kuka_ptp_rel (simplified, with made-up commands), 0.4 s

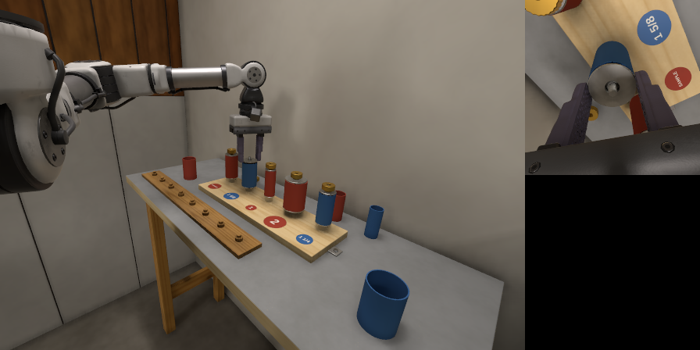R joints -46 97 84 100 82 95 79, 751 -35 126, 0 0 -100, -73 68 0, 44. Torso joints 586. Base. Camera 137 -335 327, 86 36 -35, 40 -92 4

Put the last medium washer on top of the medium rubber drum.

PTP_REL {A1 -0.17, A2 -0.19, A3 0.07, A4 0.25, A5 0.24, A6 -0.32, A7 -0.06}
GRIP(37.7)
